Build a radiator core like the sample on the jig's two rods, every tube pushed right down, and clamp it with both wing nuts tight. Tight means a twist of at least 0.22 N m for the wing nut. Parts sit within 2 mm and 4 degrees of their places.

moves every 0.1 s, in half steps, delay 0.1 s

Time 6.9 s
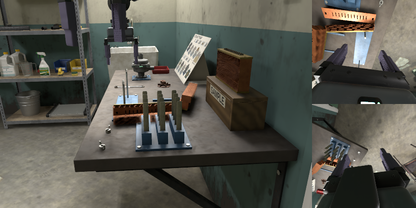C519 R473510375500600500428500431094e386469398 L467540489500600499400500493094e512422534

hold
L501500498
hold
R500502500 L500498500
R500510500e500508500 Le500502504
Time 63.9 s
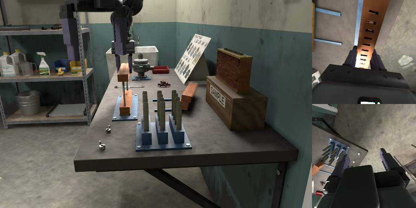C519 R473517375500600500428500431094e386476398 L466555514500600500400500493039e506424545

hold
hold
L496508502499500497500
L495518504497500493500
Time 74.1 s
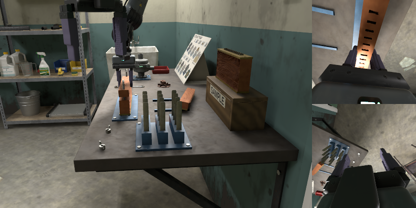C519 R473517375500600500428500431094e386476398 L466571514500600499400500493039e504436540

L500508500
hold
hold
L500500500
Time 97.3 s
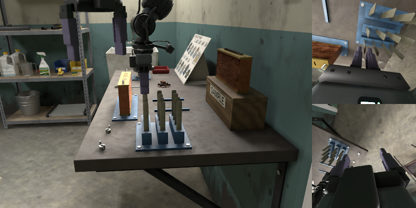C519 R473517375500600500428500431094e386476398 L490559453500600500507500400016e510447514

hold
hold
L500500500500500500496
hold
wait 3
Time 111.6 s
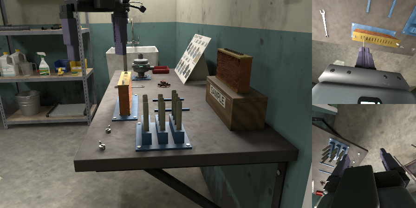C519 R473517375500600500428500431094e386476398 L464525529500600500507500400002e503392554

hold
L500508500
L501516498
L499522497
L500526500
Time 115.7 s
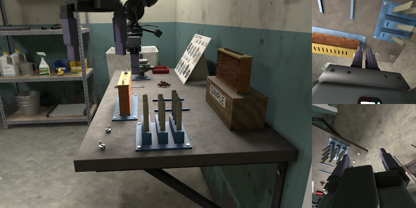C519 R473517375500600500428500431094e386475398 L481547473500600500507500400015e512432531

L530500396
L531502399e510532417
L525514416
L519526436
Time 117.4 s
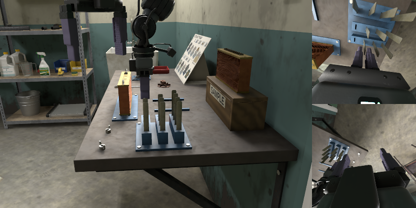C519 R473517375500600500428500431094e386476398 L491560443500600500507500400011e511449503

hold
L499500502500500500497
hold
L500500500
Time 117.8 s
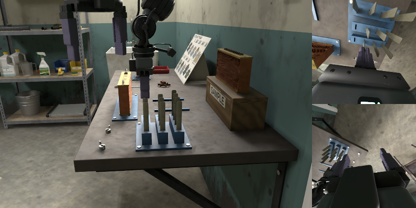C519 R473517375500600500428500431094e386476398 L491560443500600500507500400002e511448503

hold
hold
L500488500500500500506
L500472500
L500450500
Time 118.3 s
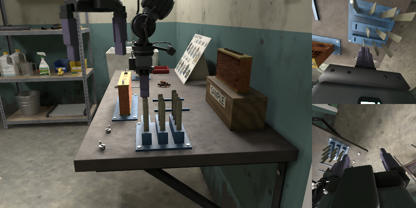C519 R473517375500600500428500431094e386476398 L491558443500600500507500400002e511448503

L498432503
L491430530
L481440559
L475450581
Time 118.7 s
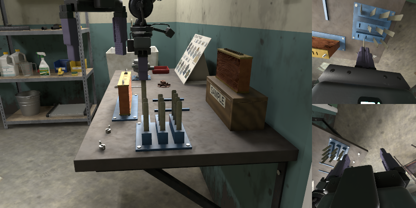C519 R473517374500600500428500431094e386476398 L490546446500600500507500400002e515442509

L472458589
L470460592
L470460592
L472462593
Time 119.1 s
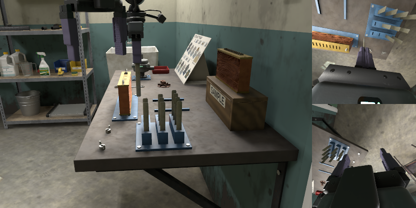C519 R473517375500600500428500431094e386476398 L483534467500600500507500400002e515432525

L470462592
L470466592
L471472595
L468480598
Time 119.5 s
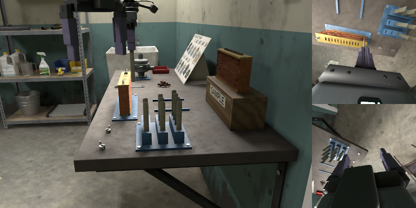C519 R473517375500600500428500431094e386476398 L476526488500600500507500400002e511417542

L468486598
L470492597
L471496595
L473498587
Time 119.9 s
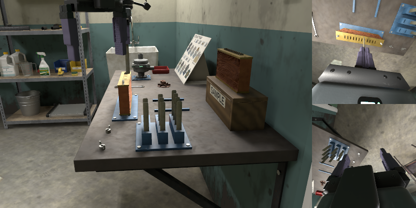C519 R473517375500600500428500431094e386476398 L469523510499600500507501400002e505398552

L479500574e489472510
L486508548e494494506
L493514522e499510502
L496510507
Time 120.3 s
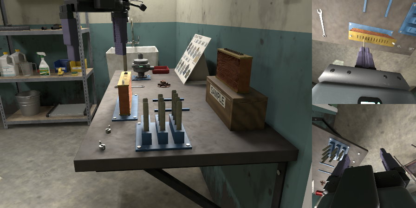C519 R473517375500600500428500431094e386476398 L465524524500600500507500400002e503392554

hold
hold
L500500500
L500502500
L502508501
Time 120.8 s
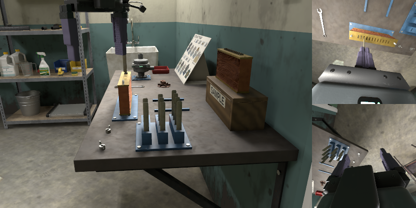C519 R473517375500600500428500431094e386476398 L465525525500600500507500400002e503394554

L503516499
L501520498
L500524500
L500538500
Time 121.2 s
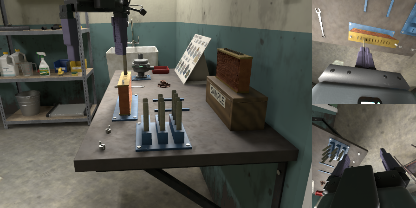C519 R473517375500600500428500431094e386476398 L465529525500600500507500400002e504397554

L500552500
L500562500
L500566500
L498568499
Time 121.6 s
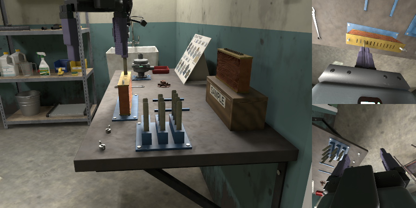C519 R473517375500600500428500431094e386476398 L465539525500600500507500400002e505407552

L500566500
L500554500
L500542500
L500532500
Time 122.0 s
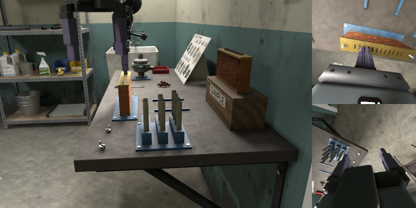C519 R473517375500600500428500431094e386476398 L465554525500600500507500400002e505420548

L500522500501500498510
L500510500501500498505
L500502500500500500500
hold
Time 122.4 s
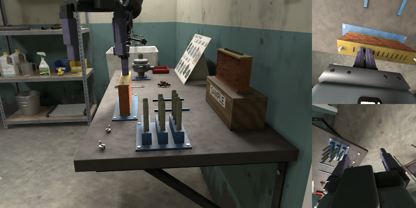C519 R473517375500600500428500431094e386476398 L465559525500600500507500400008e504425547

L500500504500500500497
L500500500500500500503
hold
hold
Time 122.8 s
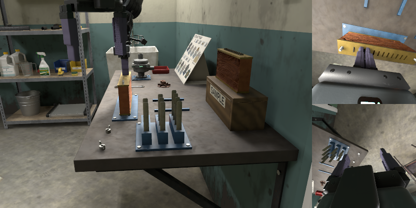C519 R473517375500600500428500431094e386476398 L465559525500600500507500400008e504425547

hold
hold
hold
hold
hold
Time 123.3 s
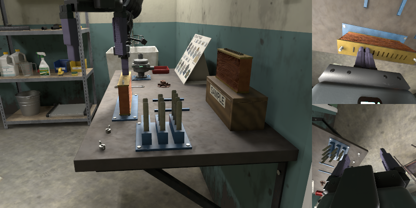C519 R473517375500600500428500431094e386476398 L465559525500600500507500400006e504425547

hold
L501498503
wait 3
L500488500500500500506
L503476495500500500509
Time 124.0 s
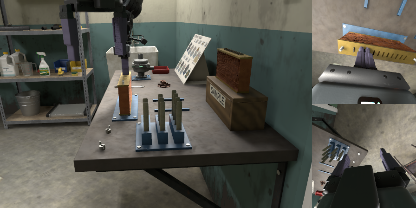C519 R473517375500600500428500431094e386476398 L465558525500600500507500400006e504425547

L519470477
L533470452
L548472431
L556476422
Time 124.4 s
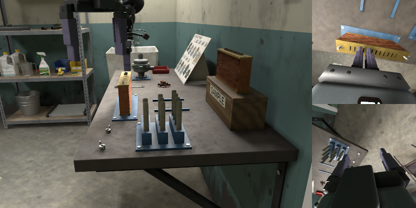C519 R473517375500600500428500431094e386476398 L469552520500600500507500400015e505419548

L562480416
L562484414
L560492413
L561498415e522526457
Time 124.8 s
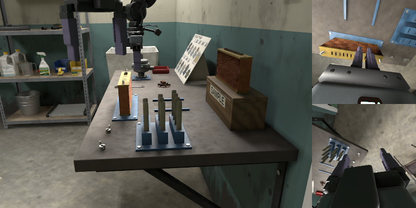C519 R473517375500600500428500431094e386476398 L482547501500600500507500400015e509418544

L560498413
L562498414
L559500414
L562502414
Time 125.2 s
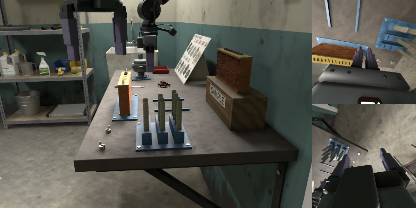C519 R473517375500600500428500431094e386476398 L496547482500600500507500400015e513424535

L562502414
L557502418
L547514433
L537528450
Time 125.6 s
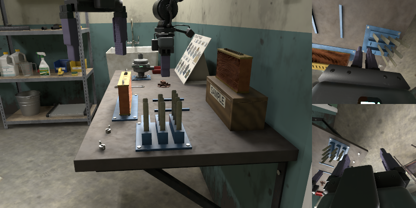C519 R473517375500600500428500431094e386476398 L509547463500600500507500400015e517431522

L521542471
L510548485e496524469
L502542497
L501528498
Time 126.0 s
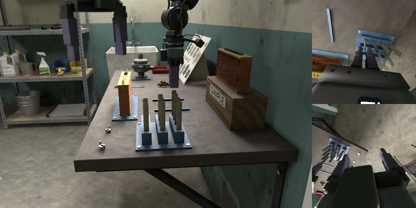C519 R473517375500600500428500431094e386476398 L515555455500600500507500400015e516438512

L499516502
hold
hold
L502498501500500500496
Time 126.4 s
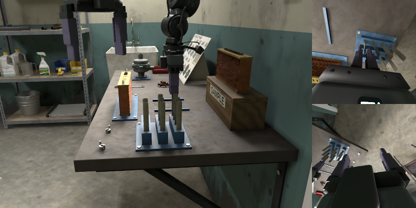C519 R473517375500600500428500431094e386476398 L515560455500600500507500400015e516440511

hold
hold
L500500500500500500497
hold
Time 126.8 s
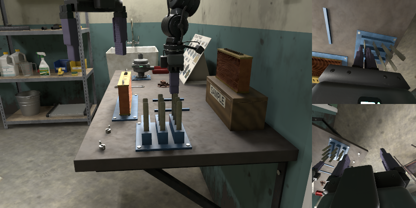C519 R473517375500600500428500431094e386476398 L515560455500600500507500400006e516440511

L500500500500500500497
hold
hold
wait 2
L500490500500500500506
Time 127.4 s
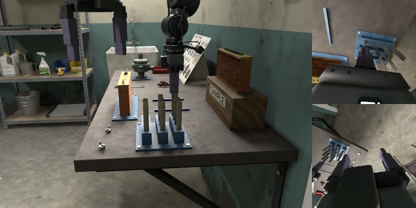C519 R473517375500600500428500431094e386476398 L515560455500600500507500400002e516440511

L500474500
L500452500
L498434503
L483432523
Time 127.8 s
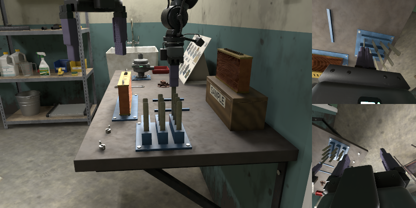C519 R473517375500600500428500431094e386476398 L515552455500600500507500400002e517437513

L467438545
L452448564
L445456572
L443460575
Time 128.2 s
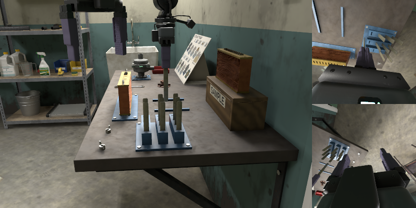C519 R473517375500600500428500431094e386476398 L507538466500600500507500400002e517427525

L443462575
L443462575
L445462576
L445464576
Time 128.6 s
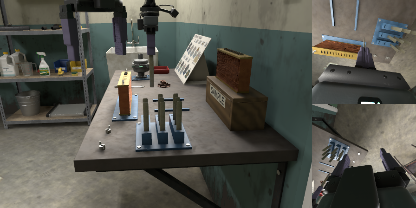C519 R473517375500600500428500431094e386476398 L494530483500600500507500400002e513416539

L442470577
L441478579
L440486580
L439492582
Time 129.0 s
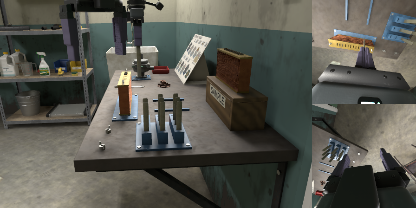C519 R473517375500600500428500431094e386476398 L481524500500600500507500400002e507403550

L440498580
L445500572
L455500559e486488510
L474506538
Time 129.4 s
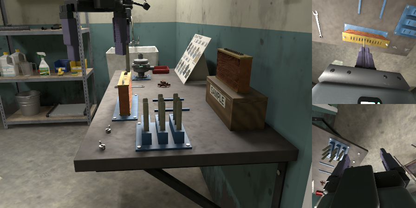C519 R473517375500600500428500431094e386476398 L468523517500600501507501400002e503394554

L488512519
L494510506
L499504502
hold
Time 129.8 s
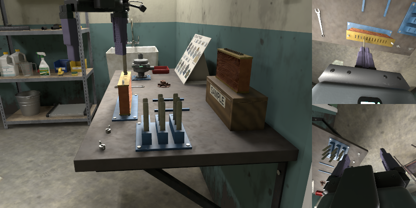C519 R473517375500600500428500431094e386476398 L465525521500600500507500400002e503394555

hold
L500508500
L500518500
L498522499
L500524500
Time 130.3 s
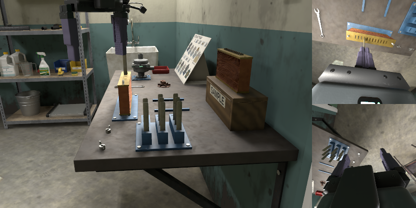C519 R473517375500600500428500431094e386476398 L465526521500600500507500400002e503397554

L500538500
L500552500
L500562500
L500566500
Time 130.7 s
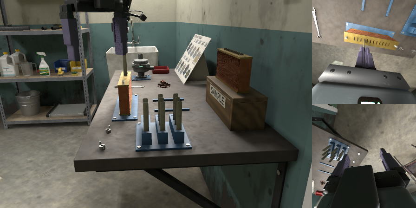C519 R473517375500600500428500431094e386476398 L465535521500600500507500400002e505405552

L500568500
L500566500
L500554500
L500542500
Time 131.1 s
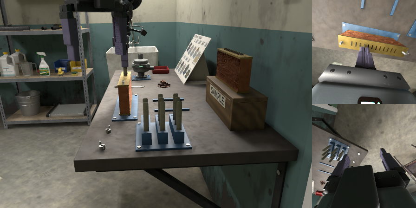C519 R473517375500600500428500431094e386476398 L465551521500600500507500400002e506419548

L500532500
L500522500500500500510
L502510501500500500505
hold
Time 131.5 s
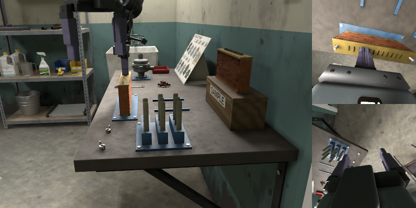C519 R473517375500600500428500431094e386476398 L465558521500600500507500400002e505426545

hold
hold
L498500506500500500497
hold
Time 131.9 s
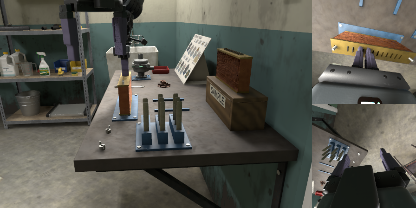C519 R473517374500600500428500431094e386476398 L465558521500600500507500400005e505426545

L500500500500500500503
hold
hold
hold
